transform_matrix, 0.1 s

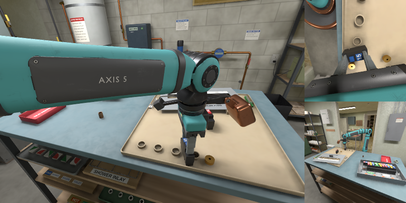R 487 -155 944, 0 0 -100, 76 65 0, 44. Base. Camera 191 -280 1268, 66 57 -49, 63 -78 -6
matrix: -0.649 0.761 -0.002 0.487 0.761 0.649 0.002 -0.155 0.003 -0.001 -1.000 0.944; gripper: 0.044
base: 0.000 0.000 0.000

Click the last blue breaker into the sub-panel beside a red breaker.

matrix: -0.649 0.761 -0.003 0.487 0.761 0.649 0.003 -0.155 0.004 0.000 -1.000 0.962; gripper: 0.034
